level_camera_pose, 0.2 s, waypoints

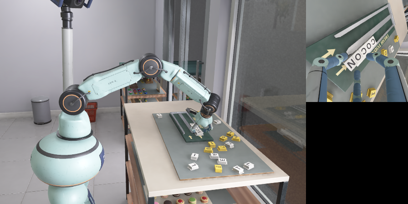R 261 595 1377, -9 78 62, 81 -31 50, 53, tips 0 -35 146, 30 17 146, -30 18 147. Base. Camera 658, 0 31 95, 100 -1 0
R565649594491578562581469550053t500500500i500500500m500500500 B500500500

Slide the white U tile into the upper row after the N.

R567644593490581558582473551046t500504500i496498499m503498499
